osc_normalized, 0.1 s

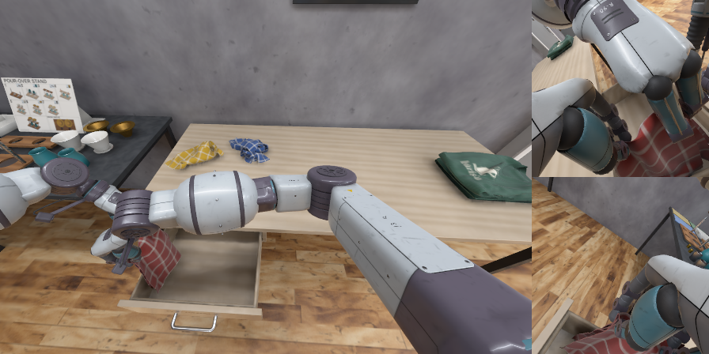R 367 408 901, 0 2 -100, 0 100 2, 0, tips 17 52 151, 33 65 154, 6 69 154. L 466 414 903, -1 -4 -100, 0 100 -4, 0, tips 23 -52 151, 33 -69 154, 6 -65 152. Base. Head 3 46. Camera 195 5 1448, 70 4 -72, 5 -100 0

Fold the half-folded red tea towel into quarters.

[0.000, -0.002, -0.011, 0.000, 0.000, 0.000, 1.00, 0.000, 0.000, 0.000, 0.000, 0.000, 0.000, 0.000, 0.000, 0.000, 0.002, -0.001, -0.010, 0.000, 0.000, 0.000, 1.00, 0.000, 0.000, 0.000, 0.000, 0.000, 0.000, 0.000, 0.000, 0.000, 0.000, 0.000, 0.000, 0.000, 0.000]
